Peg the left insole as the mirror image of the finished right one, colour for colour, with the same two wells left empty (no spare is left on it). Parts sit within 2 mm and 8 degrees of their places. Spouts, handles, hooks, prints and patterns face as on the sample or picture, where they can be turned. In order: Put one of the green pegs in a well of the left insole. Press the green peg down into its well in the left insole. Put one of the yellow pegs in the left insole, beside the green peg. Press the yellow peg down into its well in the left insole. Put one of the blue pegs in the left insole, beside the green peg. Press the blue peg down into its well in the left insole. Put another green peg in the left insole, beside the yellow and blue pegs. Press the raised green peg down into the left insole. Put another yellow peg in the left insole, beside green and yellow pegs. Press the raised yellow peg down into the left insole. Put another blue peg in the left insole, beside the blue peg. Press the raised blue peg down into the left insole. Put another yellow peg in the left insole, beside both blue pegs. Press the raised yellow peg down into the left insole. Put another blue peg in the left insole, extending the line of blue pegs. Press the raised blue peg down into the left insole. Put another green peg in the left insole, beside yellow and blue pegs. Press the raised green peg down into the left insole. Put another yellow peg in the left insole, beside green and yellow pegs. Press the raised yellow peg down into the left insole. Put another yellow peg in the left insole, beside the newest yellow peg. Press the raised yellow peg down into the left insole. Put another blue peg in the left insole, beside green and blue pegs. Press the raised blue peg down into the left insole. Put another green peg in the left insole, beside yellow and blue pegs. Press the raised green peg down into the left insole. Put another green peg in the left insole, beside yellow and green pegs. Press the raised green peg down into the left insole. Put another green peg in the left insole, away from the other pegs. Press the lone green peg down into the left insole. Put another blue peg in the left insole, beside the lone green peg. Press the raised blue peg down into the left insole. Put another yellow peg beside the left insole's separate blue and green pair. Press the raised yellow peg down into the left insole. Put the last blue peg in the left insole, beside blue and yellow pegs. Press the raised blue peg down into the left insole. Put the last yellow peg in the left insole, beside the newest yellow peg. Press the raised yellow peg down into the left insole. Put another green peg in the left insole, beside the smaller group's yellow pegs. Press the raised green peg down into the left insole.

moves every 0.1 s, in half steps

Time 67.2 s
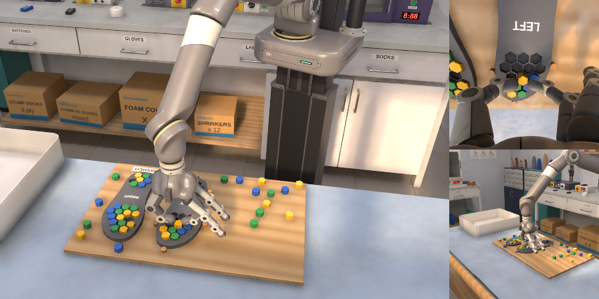C534 R474704465505600499599495484018t500477658i530616664m500517660r470615664e506565526

R513488499500500496500t500499500i500505496r500506496
R522496498498500493500i500507495m500503500r500507495
R522502498498500493500i500506495r500505495
R516506497500500496500r500503497
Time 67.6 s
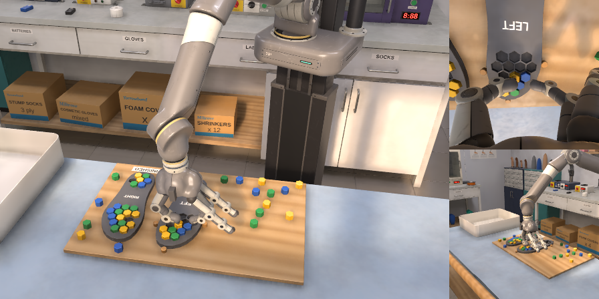C534 R478703465509600498598491484022t500476658i530623658m500521660r470622660e506564527

R508514501i500501499r500502498
R502522501501500498500i500505496r500503497
R499526502i500505496
R499528504r500505496
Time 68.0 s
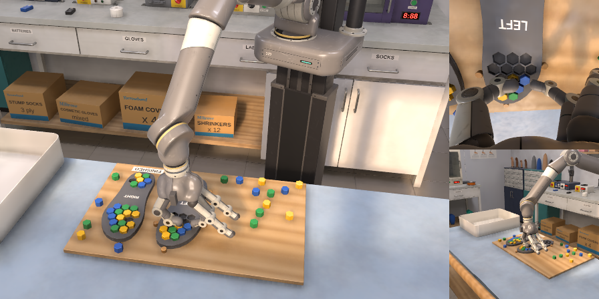C534 R479706465510600498598490484019t500479655i530625657m500521660r470620661e505567527

R499522504t500498503
R501520503t500497505
Rt500496506
Rt500494507
R504516501t500489508m500503500
R504500501t500488508m500504500
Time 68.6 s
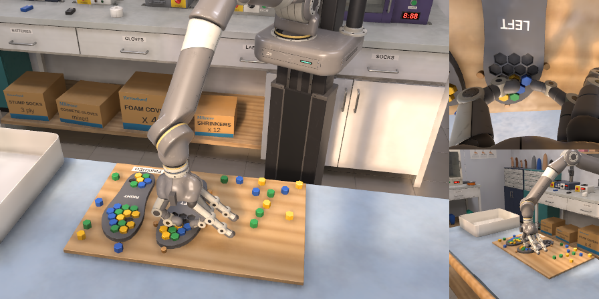C534 R478706465509600498598491484019t500480654i530623658m500522660r470623658e505567526

R505484504501498496500t500486509m500503500
R513478516501488498500t500488507
R532478529499476497500t500493503
R557486547499470497500t500502497
